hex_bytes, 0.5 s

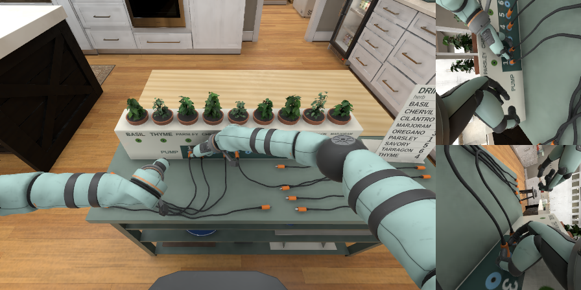R -63 582 450, -8 87 48, -98 0 -17, 5, tips 19 27 90, 15 51 92, 5 38 52. L -204 515 326, -57 77 29, -45 0 -89, 8, tips 14 -25 90, 15 -54 91, 5 -37 62. Base. Head 0 45. Camera 1411, 0 76 65, 100 0 0

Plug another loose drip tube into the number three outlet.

8F076966196C7CD9FEE817D87F28068018207F78007E684E7FD806801800800800E72800800800800800800800800800800800800800800
